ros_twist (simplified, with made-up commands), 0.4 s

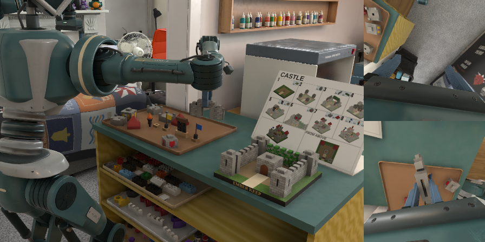R 369 -452 960, 1 -1 -100, -100 4 -1, 24. L 478 233 1102, 0 0 -100, 0 100 0, 110. Base. Camera -820 -830 1322, 88 35 -33, 38 -93 2

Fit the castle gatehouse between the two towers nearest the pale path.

right_twist: {linear: {x: -0.175, y: -0.160, z: 0.017}, angular: {x: 0.00, y: 0.02, z: -0.22}}
right_gripper: {position: 0.017}
left_twist: {linear: {x: 0.000, y: 0.000, z: 0.000}, angular: {x: 0.00, y: 0.00, z: 0.00}}
left_gripper: {position: 0.110}
cmd_vel: {linear: {x: 0.000, y: 0.000}, angular: {z: 0.000}}
